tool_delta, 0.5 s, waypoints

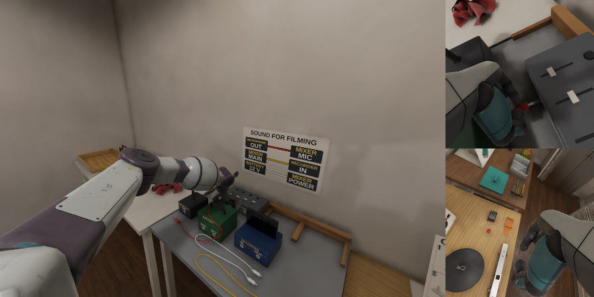R 639 340 25, -15 97 21, 56 25 -79, 10, tips 24 37 133, 26 80 136, 9 54 93. L 14 646 848, 36 93 -8, 73 -34 -59, 0, tips 24 -43 133, 27 -70 136, 9 -55 78. Base. Head 40 18. Camera 675, 0 31 95, 100 0 0

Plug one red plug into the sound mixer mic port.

R500500500500500500499t500500500i500500499m500500499 L505500502500500499500t502485492i503515491 B500500500 E500500
